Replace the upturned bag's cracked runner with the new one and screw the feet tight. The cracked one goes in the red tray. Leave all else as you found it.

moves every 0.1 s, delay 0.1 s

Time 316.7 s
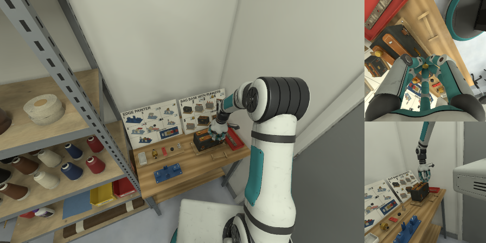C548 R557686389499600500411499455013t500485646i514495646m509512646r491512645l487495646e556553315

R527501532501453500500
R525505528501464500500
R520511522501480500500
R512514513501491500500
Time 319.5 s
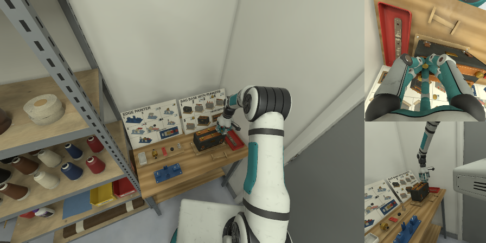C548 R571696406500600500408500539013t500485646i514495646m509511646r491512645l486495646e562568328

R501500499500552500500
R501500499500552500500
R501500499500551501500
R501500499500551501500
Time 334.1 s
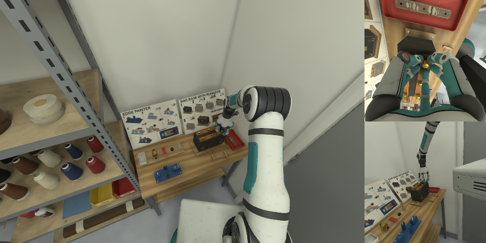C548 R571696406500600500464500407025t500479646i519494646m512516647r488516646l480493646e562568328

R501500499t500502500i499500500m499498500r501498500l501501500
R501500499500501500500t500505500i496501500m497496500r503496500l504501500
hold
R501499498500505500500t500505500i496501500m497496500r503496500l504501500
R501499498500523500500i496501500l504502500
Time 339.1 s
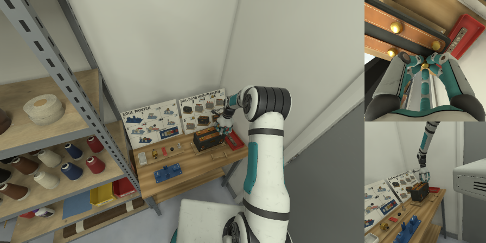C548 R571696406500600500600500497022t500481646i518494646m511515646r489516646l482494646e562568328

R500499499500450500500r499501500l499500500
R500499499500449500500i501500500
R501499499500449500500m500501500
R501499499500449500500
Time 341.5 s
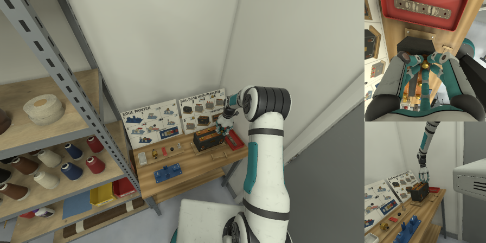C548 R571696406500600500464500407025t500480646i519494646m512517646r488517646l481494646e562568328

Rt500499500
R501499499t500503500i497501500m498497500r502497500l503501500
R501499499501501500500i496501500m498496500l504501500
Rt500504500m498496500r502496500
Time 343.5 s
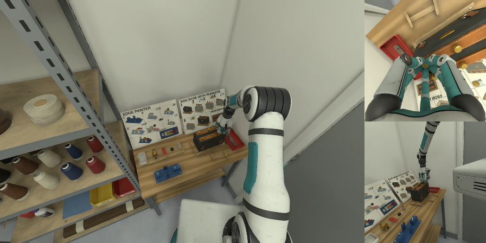C548 R571696406500600500465500594013t500486645i514495645m509511646r492512645l487496645e562568328

R501499499500550500500i495503497
R501500499500549500500
R501500499500549500500i496504498r501496498l506500497
R501500499501550500500l506499497
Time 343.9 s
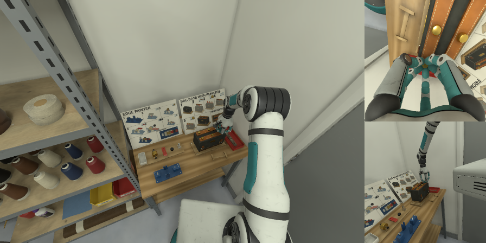C548 R571696406500600500538500593012t500486645i513494645m510510645r493512645l486497645e562568328

R501500499501550500500m495498498r500496499
R500500498500547501500m496499498l506498497
R500500499500541501500r499497499
R501501499500535500500l506497498
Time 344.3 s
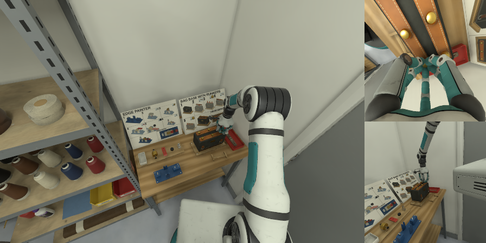C548 R571696407500600500590500545010t500486645i512495645m508509645r493511645l487497645e562568328

R500501498500531500500
R500501498500521500500
R500501499500509500500r500497499
Ri497504498
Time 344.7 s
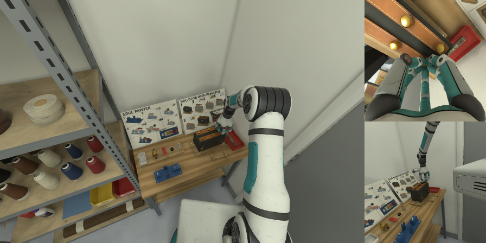C548 R571696407500600500600500508010t500486645i512495645m508509644r492511645l487496645e562568328

hold
Rm497500500
Rt500501500i499502499m499500500r500498499l503499499
R501499499t500499500i500499500m500500499r500500499l500501500
R501494499i501500500m500500499r500501500l499500500
R500486499t500499500i501500500m501501500r499501500
R501474498t500499500i501500500l499499500
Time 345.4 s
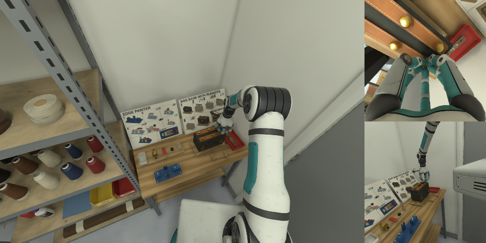C548 R571695406500600500600500507011t500486645i512495645m508510644r492511644l487496645e562568328

R503464496t500494501i507498501m504506501r496505501l493497501
R509460490t500490501i511497501m506509501r494509501l490496501
R517460483t500487501i513496501m508512502r492511502l487496501
R523466478t500488501i513496501m508512502r492511502l488496501
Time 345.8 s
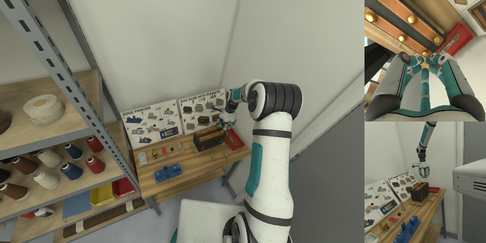C548 R573681405500600500600500508022t500480645i518494645m511514645r489515645l482494646e562560321

R525474477l491497501
R521482481
R515487486
R508493492t500499500
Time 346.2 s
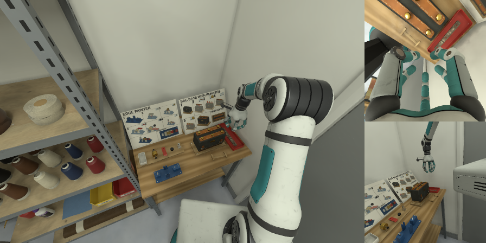C548 R582669396500600500600500508047t500468646i530490646m519526647r482526647l470490647e565551312

R503497496
hold
hold
hold
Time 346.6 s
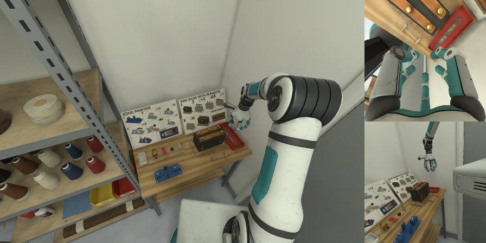C548 R584668394500600500600500508049t500467646i531489646m519526647r481526647l469490647e566550310

hold
hold
hold
hold
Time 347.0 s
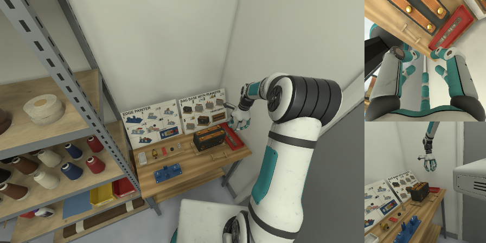C548 R584668394500600500600500508049t500467646i531489646m519526647r481526647l469490647e566550310

hold
hold
hold
hold
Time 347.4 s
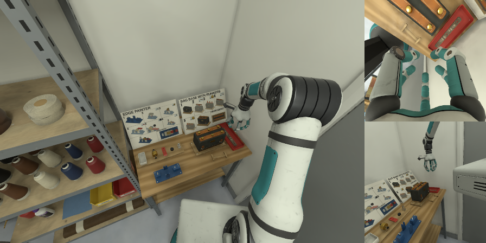C548 R584668394500600500600500508049t500467646i531489646m519526647r481526647l469490647e566550310

done
